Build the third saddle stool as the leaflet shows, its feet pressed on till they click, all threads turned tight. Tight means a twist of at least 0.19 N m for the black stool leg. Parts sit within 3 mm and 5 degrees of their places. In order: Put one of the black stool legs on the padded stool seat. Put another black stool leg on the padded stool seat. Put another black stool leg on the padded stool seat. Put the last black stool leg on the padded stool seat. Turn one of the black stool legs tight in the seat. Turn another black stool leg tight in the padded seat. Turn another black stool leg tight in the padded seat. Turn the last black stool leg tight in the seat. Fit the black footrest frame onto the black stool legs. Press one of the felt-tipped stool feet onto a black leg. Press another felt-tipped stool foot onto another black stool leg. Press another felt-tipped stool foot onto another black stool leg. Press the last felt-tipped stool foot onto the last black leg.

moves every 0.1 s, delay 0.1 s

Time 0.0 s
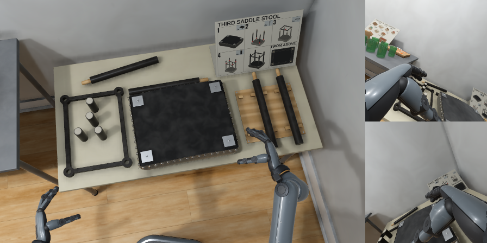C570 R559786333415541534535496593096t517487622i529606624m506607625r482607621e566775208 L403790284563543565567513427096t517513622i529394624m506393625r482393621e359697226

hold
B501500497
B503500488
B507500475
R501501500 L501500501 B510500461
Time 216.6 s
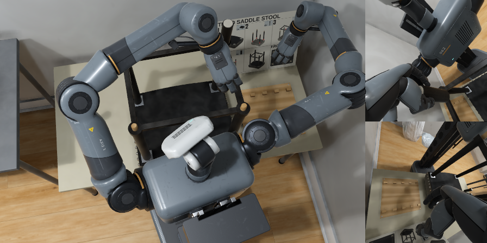C570 R607794435513592536446537424053t517512623i527581624m506581624r484582621e624721357 L539721364531593520467491594029t518476623i525432624m506429625r486437621e445686338

L538525491493508499500
L524524495494507499500
L513520497495505499500e514510510
L505512499497503499500
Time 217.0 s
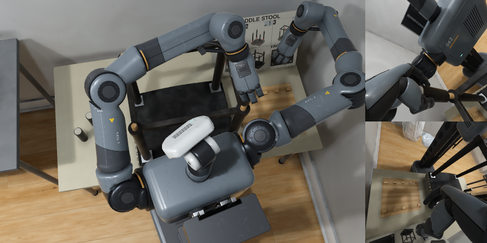C570 R608794435513593536446537424053t517512623i527581624m506581624r484582621e624721357 L551730361533594509476500597029t518476623i525432624m506429625r486437621e454690344

L501506499
L500502499
L500501500t502478494i499513497
L500500500
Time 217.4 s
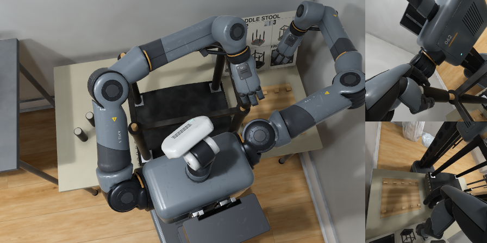C570 R607794435513593536446537424053t517512623i527581624m506581624r484582621e624721357 L552733361533594506478501597029t517476623i525432625m506429625r486437621e456692346

L500500500
hold
hold
L500501500501500502500t503469489i499518494m500513495
L500502500501500504500t504466488i499519493m500514495
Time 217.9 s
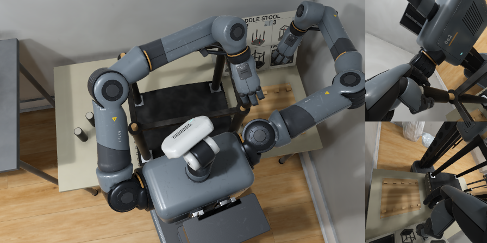C570 R607794435513593536446537424053t517512623i527581624m506581624r484582621e624721357 L552733361532594507478501597028t517476623i525433625m506429625r486437621e457692346

L500503500t504465487i498521493m500515495r500502500
L500503500500500502500
L499505500
L499507500
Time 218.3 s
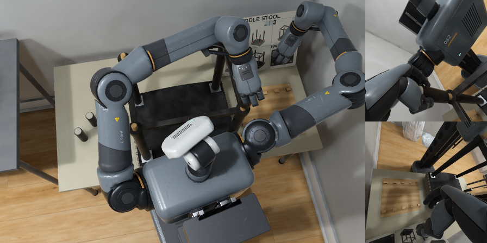C570 R607794435513593536446537424053t517512623i527581624m506581624r484582621e624721357 L552735361529595507478500597028t515476623i525433625m506429625r486439621e458692345

L500510500
L500511500
L500512500
L500513501t507465486
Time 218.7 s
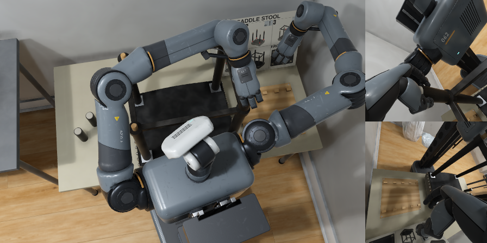C570 R607794435513593536446537424053t517512623i527581624m506581624r484582621e624721357 L552740361529595507478500597028t515476623i525433625m506429625r486439621e458693347

L500512501
L499511500
L499510500
L500514501
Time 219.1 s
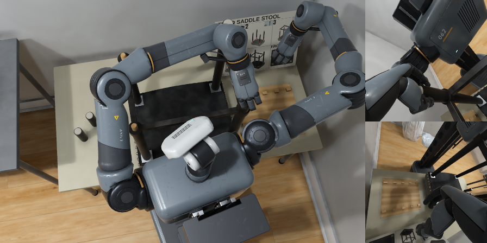C570 R607794435513592536446537424053t517512623i527581624m506581624r484582621e624721357 L552743360530595507477500597028t516475623i525433625m506429625r486439621e457694348

Lt504465487m500514496
hold
hold
L500512501
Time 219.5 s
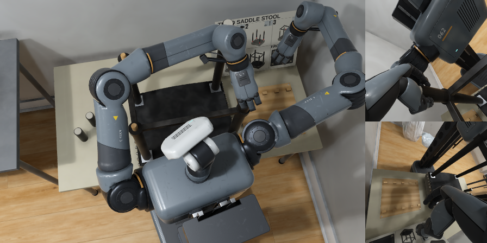C570 R607794435513592536446537424053t517512623i527581624m506581624r484582621e624721357 L552743360530595507477500597027t515475623i525433625m506429625r486439621e456695348

L500511501t504473491i499516495m500511497
L501506501500500501500t501491498i500505499m500504499
L501501500500500500500t500501500i500499500m500499500
L501500500i500499500r500498500
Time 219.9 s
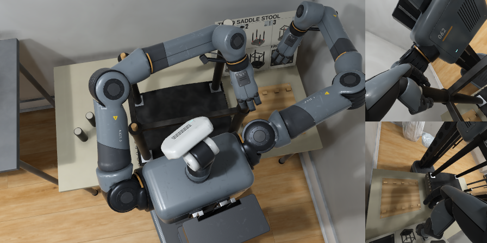C570 R607794435513593536446537424053t517512623i527581624m506581624r484582621e624721357 L552743360530595507476500597030t515477623i525432625m506428625r486439621e456695348

L500497500t501501500i500498500m500499500r500497500
L500483499t500502500i500498500m500498500r500497500
L498466499500499499500t500506500i501494500m500495500r499493500
L482458499501497496500t501512500i501489500m500490500r499488500e480485486
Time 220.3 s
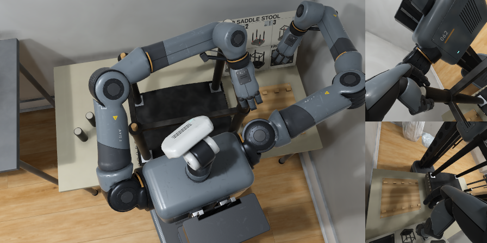C570 R607794435513593535446537424053t517512623i527581624m506581624r484582621e624721357 L552738360530595507477500597035t515479623i526429625m506425625r486435621e456694347

L463460499501495493500t501509501i501490500r499489500e457487482
L444472500501492490500t501505500m500497499r499489500
L433488501500490489500r499493500
L430500501500489489500
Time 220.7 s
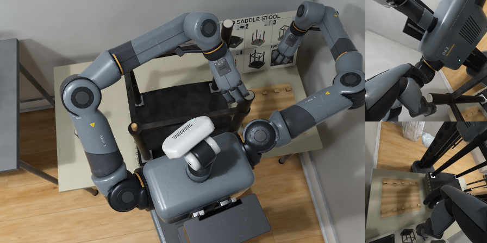C570 R608794435513593535446537424053t517512623i527581624m506581624r484582621e624721357 L535724361540591512467502594053t516488624i527419625m506417625r485421621e439690340

L431507501500489489500m500501500e430523461
L432512502499489490500e439525455
L433515502499489491500
L433519503498488492500
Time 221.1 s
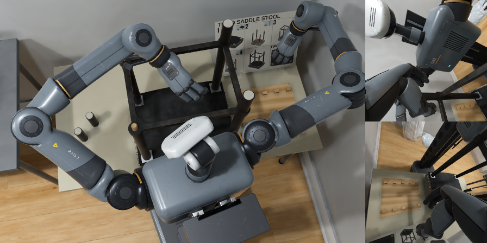C570 R607794435513593535446537424053t517512623i527581624m506581624r484582621e624721357 L506726362552583520452509587053t516488623i527419625m506419624r484419621e408699324

L434522504498487492500
L436525505498487493500
L437527505498487493500
L438530506497486494500
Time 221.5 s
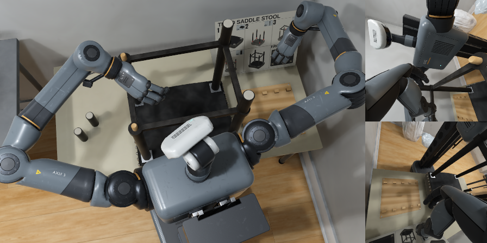C570 R607794435513593535446537424053t517512623i527581624m506581624r484582621e624721357 L474737365558576531436518575053t516488623i527419625m506419624r484419621e391714296

L440532507497486494500
L442535508497485495500
L444537508497485496500
L445539509497484496500
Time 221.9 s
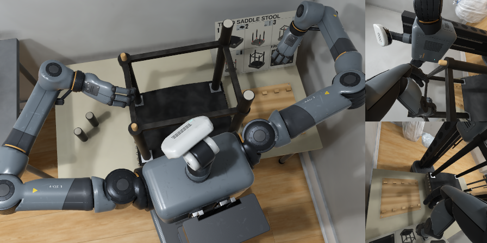C570 R607794435513593536446537424053t517512623i527581624m506581624r484582621e624721357 L452750368557573539425527560053t516488623i527419625m506419624r484419621e389719283

L448541510496484497500
L451544511496483498500e500504493
L453545511496483499500
L455547512496483500500
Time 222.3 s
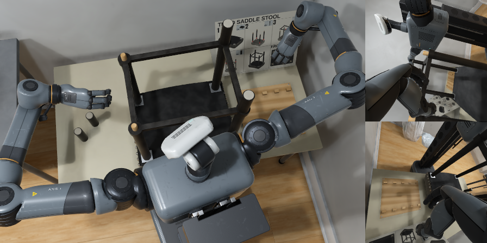C570 R607794435513593536446537424053t517512623i527581624m506581624r484582621e624721357 L429768372549572548414533538053t516488623i527419625m506419624r484419621e389722277

L459550513496483501500
L463553514495483503500
L466555514495482504500
L471557515494482506500
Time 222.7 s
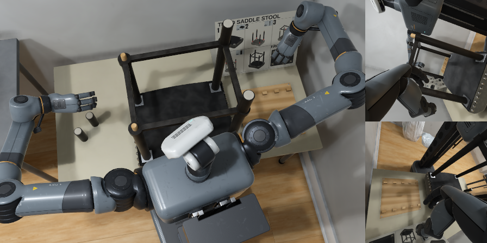C570 R607794435513593536446537424053t517512623i527581624m506581624r484582621e624721357 L411791378535577554407533513053t516488623i527419625m506419624r484419621e388726280

L475558516494483507500e496514519
L479560517493483508500e497513521
L482561518493484509500
L487562517492485510500
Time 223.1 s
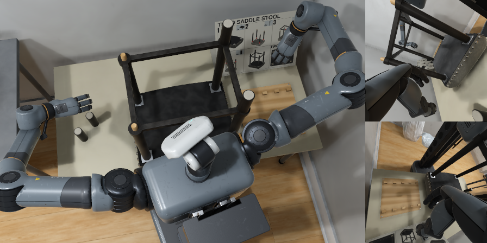C570 R607794435513593536446537424053t517512623i527581624m506581624r484582621e624721357 L398821386511586551404522483053t516488623i527419625m506419624r484419621e386734290

L492561516492485511500
L497555514492487511500
L500548512493490510500
L501537509496493507500
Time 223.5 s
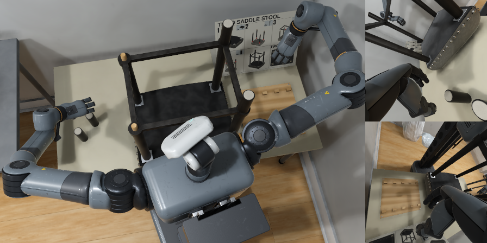C570 R607794435513593536446537424053t517512623i527581624m506581624r484582621e624721357 L395845391489591540407504465053t516488623i527419625m506419624r484419621e386744300

L502526505498496504500
L502515502
L501506501
L501502501
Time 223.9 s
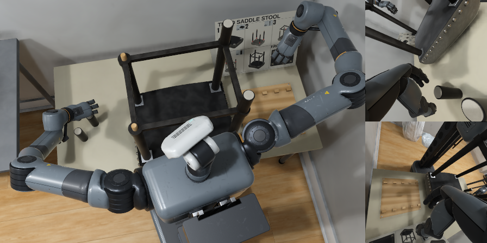C570 R607794435513593536446537424053t517512623i527581624m506581624r484582621e624721357 L395853392484591538408500461053t516488623i527419625m506419624r484419621e387749303

hold
L500500500
hold
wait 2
L501506499
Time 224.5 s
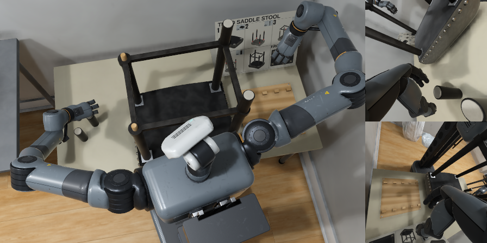C570 R607794435513593536446537424053t517512623i527581624m506581624r484582621e624721357 L395853392484591538408500461053t516488623i527419625m506419624r484419621e387749303

L501512498
L501516497
L501518498t501497500i500503500m500503500r500503500
L501520498t501496500i500502500m500501500
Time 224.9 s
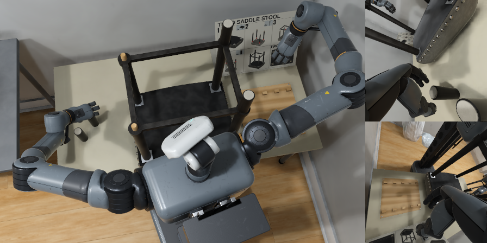C570 R607794435513593536446537424053t517512623i527581624m506581624r484582621e624721357 L396859391484591538408500461053t516488623i527419625m506419624r484419621e388754304

L500520498t501490500i500505500m500502500r500505500
L500517499t500496500m500504500r500504500
L500513500t500497500i499505500m500505500r500506500
L500508500t500497500i499506499m500505500r501506500
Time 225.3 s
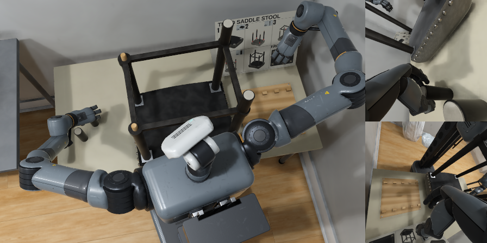C570 R607794435513593536446537424053t517512623i527581624m506581624r484582621e624721357 L396866391484591538408500461042t517481623i526423625m506422624r485424621e389759305

Li499506499m500505500r501506499
Lt500497500i500505500m500505500r501506500
Lt500497500i500503500m500505500r500506500
Lt500501500i500504500m500499500r500505500
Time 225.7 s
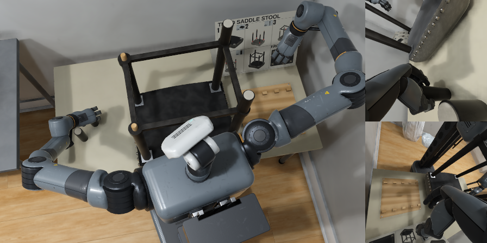C570 R607794435513593536446537424053t517512623i527581624m506581624r484582621e624721357 L396868391484591538408500461033t517479623i526430624m506428625r486432621e390760305

Li500502500r501506500
Lt500491498i500503499m500503499r500501500
L500499500t501482497i499507498m500506499r500499500
L500496500t501487498i500506499m500505499
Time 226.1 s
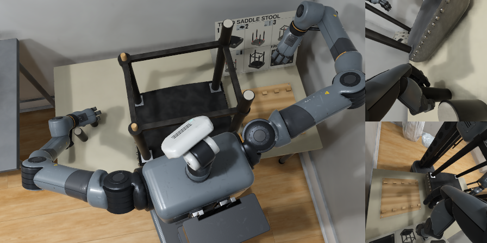C570 R607794435513593536446537424053t517512623i527581624m506581624r484582621e624721357 L396868391484591538408500461031t517478623i525432624m506428624r486437621e390760305

L500493500t501487497i499507498m500506498
L500488500t501487497i499508498
L500483500t501485497i499510498m500508498r500501500
L500480500t501484496
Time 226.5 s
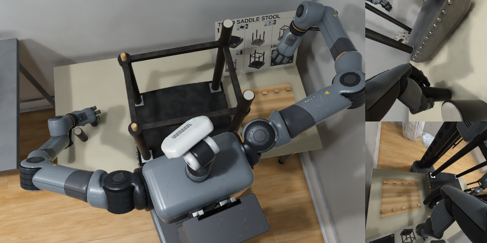C570 R607794435513593536446537424053t517512623i527581624m506581624r484582621e624721357 L396864391484591538408500461029t517476623i525433624m506428624r486435621e388756304

L501481500t502481495i499511497m500509498e497481498
L500488500t502479494i499512496e498488501
Lt503478493m500509497
Lt503478494
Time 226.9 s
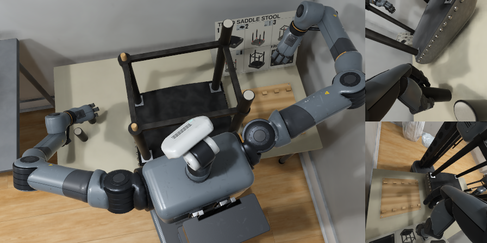C570 R607794435513593535446537424053t517512623i527581624m506581624r484582621e624721357 L396858391484591538408500461028t516476623i525434624m506429625r486436621e388752303

Lm500510497
L501497500
L502483500500501500500
L503467501501503501500
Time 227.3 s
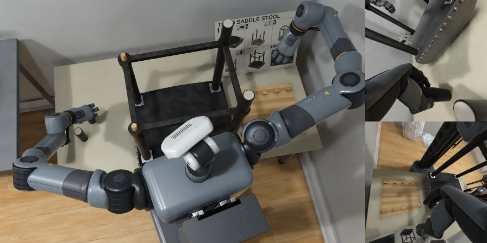C570 R607794435513593536446537424053t517512623i527581624m506581624r484582621e624721357 L396858391484591538408500461028t517476623i525433624m506429625r486436621e388751303

L506452501502504501500
L510443501502504500500
L512438503502504500500
L514437504501504500500
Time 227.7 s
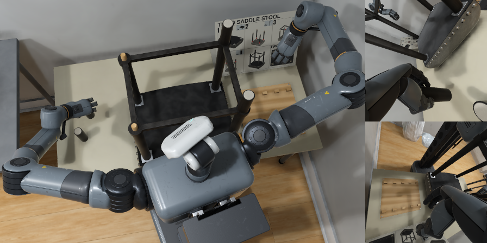C570 R607794435513593536446537424053t517512623i527581624m506581624r484582621e624721357 L399836391485590541406500467028t517476623i525433624m506429625r486436621e386735297

L516437504500504500500
L517437504500505500500
L518437504500505499500
L519438505499504499500e506476493
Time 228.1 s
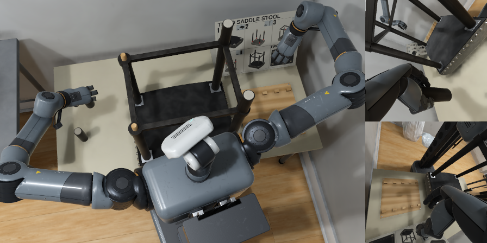C570 R607794435513593535446537424053t517512623i527581624m506581624r484582621e624721357 L405812393487589543404499472028t517476623i525433624m506429625r486436621e387725292

L520439506499504499500e506478496
L521439506499504499500e506482498
L523440506498505499500e506483501
L524440507498505499500
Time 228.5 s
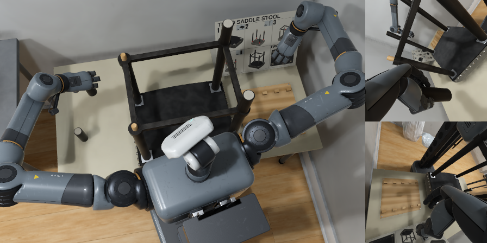C570 R607794435513593535446537424053t517512623i527581624m506581624r484582621e624721357 L415782396491590543402500479028t517476623i525433624m506429625r486436621e391714289

L525441508498505499500
L526442508498505499500
L528443508497505499500
L530444509497505499500
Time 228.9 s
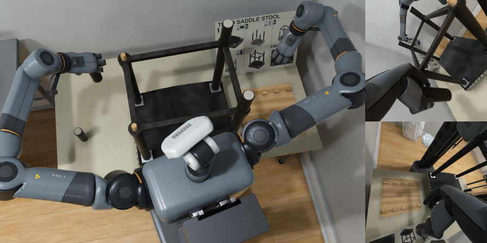C570 R607794435513593536446537424053t517512623i527581624m506581624r484582621e624721357 L426756399495591540401501486028t517476623i525433624m506429625r486436621e394707294

L532446511498506499500e514479522
L534450512499507499500e516479523
L535459512500508499500e515483524
L532472512501508500500e513488522
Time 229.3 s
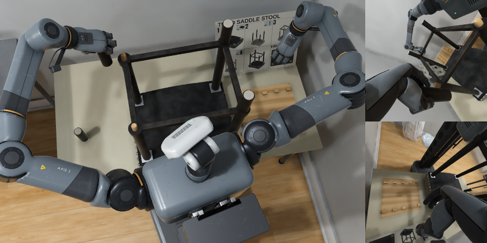C570 R607794435513593536446537424053t517512623i527581624m506581624r484582621e624721357 L441734404500593538400502496028t517476623i525433624m506429625r486436621e400699305

L523491509503508500500
L514507506504507500500
L506511502503504500500
L501506501
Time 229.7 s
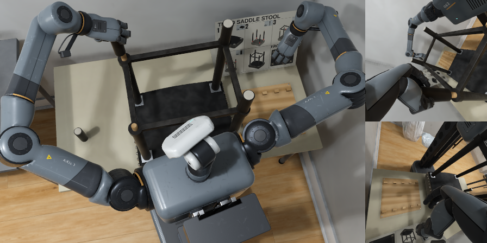C570 R607794435513593535446537424053t517512623i527581624m506581624r484582621e624721357 L450731407504591541400501507028t517476623i525433624m506429625r486436621e402698309

L501501500
L502501500
hold
hold
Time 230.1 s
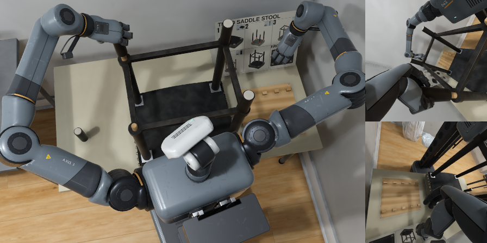C570 R607794435513593536446537424053t517512623i527581624m506581624r484582621e624721357 L450732407504591542400501507028t517476623i525433624m506429625r486436621e402698309

hold
L501503499501500501500t504469489i499517495m500513496
L503506499502500502500t505466487i499518494
L502507499t505465487i498519494m500515495r500502500
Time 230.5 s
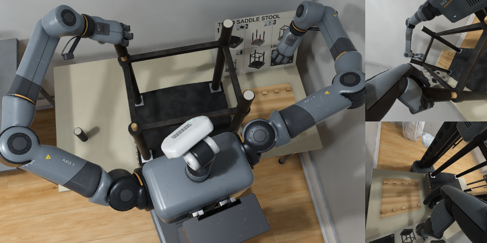C570 R607794435513593536446537424053t517512623i527581624m506581624r484582621e624721357 L451734407503590543400500507028t517475623i525434624m506429625r486436621e401698309

L501506499i498520493
L500507499
L500508500r500506498
L500510500
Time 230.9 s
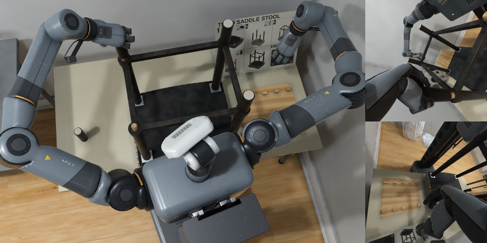C570 R607794435513593536446537424053t517512623i527581624m506581624r484582621e624721357 L451737407503590543400500507027t517475623i525434624m506429625r486437621e401699308

L500512500r500504499
L500513500
L500512500r500502499
L500511500
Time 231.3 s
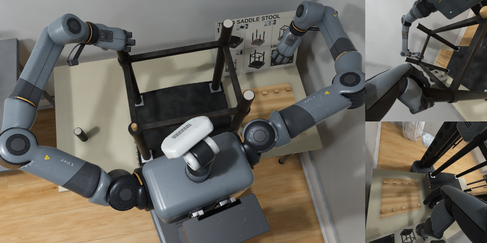C570 R607794435513593536446537424053t517512623i527581624m506581624r484582621e624721357 L451742407502590543400499507027t517476623i525434624m506429625r486438621e400701309

L501511500
L500514499
L500516501r500504499
L500516501t505464486m500513496r500505498
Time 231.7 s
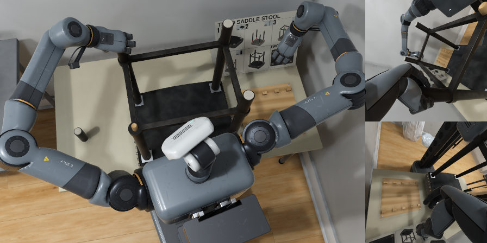C570 R607794434513592536446537424053t517512623i527581624m506581624r484582621e624720357 L451743407503589545400500506027t516476623i525435624m506430625r486438621e399701308

hold
hold
L500508500499501500500t504472491i499513496m500510497r500504499
L500502500500500500500t501490498i500505499m500503499r500501500
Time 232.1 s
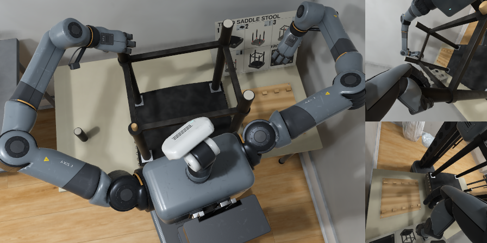C570 R607794434513592536446537424053t517512623i527581624m506581624r484582621e624721357 L451743407502589545400500506027t515476623i525435624m506430625r486438621e399702308

L500500500t500501500i500499500m500499500r500499500
L500498500t500501500i500499500m500499500
L500484500t500501500i500498500m500499500r500498500e504493499
L499467499500500499500t500501500i500498500m500498500r500498500e506490498
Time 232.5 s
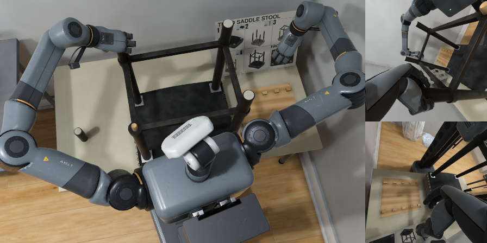C570 R607794435513593535446537424053t517512623i527581624m506581624r484582621e624721356 L451741407502589545400500506032t515479623i525433624m506428625r486436621e400701307

L495452496501500492500t500505500i501494500m500494500r499493500e501494493
L487450491502500484500t501510500i501488500m500489500r499486500
L470475482502499478500i501488501m500492500
L456508475501497475500t501505500m500497499r499490500
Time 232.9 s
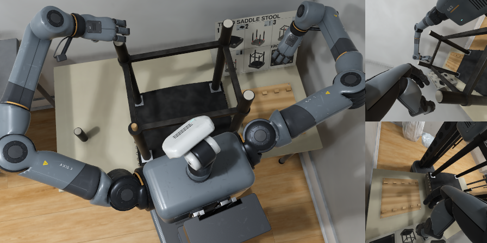C570 R608794435513593536446537424053t517512623i527581624m506581624r484582621e624720357 L448723405516587547401515506047t516486623i526424624m506419625r485426621e399700305

L454533474501496478500t501501500i500497500
L460546476500496484500m500501500
L467552479499496490500
L471554482498496494500
